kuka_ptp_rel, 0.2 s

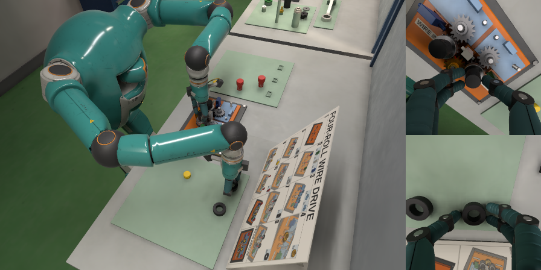R joints 99 53 -69 67 89 -89 -61, 624 -229 17, 1 1 -100, -10 99 1, 41, tips 0 -30 145, 12 29 147, -12 29 146. L joints 112 34 -72 97 -84 93 40, 436 -32 73, -1 0 -100, 68 -73 -1, 27, tips 0 22 146, 12 -22 147, -12 -21 147. Torso joints 422. Base. Camera 768 -661 786, -31 57 -76, 91 41 -6

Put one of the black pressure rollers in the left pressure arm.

R: GRIP(40.8)
L: PTP_REL {A1 0.58, A2 0.18, A3 -0.74, A4 0.28, A5 0.08, A6 -0.59, A7 24.46}
L: GRIP(27.0)
